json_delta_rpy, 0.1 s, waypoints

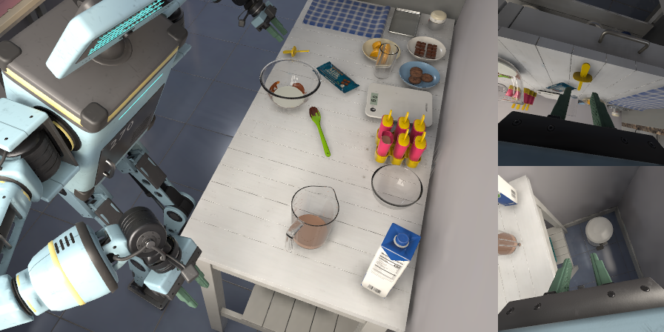R 471 -294 200, 43 1 -90, 1 -100 -1, 36. L 200 735 79, 74 9 -67, -12 99 0, 36. Base. Camera 724 -535 1057, -28 54 -79, 89 46 -1

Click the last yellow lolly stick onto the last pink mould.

{"right": {"position": {"x": -0.2, "y": 0.0, "z": 0.0}}, "left": {"position": {"x": -0.4, "y": -0.2, "z": 0.8}, "rotation": {"roll": -0.2, "pitch": 0.1, "yaw": 0.6}}, "base": {"forward": 0.0, "left": 0.1, "turn_left": 0.0}}
